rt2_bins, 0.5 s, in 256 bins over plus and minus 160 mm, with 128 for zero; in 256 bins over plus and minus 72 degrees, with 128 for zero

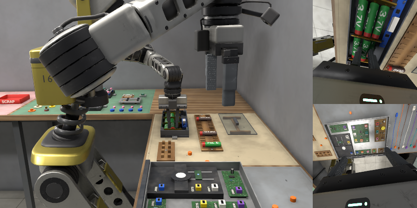R 330 -399 315, 0 0 -100, 0 -100 0, 110. L 313 198 35, 0 0 -100, 99 -13 0, 19. Base. Camera 177 -937 449, 6 96 -27, 100 -7 -3

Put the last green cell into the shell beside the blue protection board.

0 128 128 128 128 128 128 0 149 97 153 128 128 92 199 128 128 128
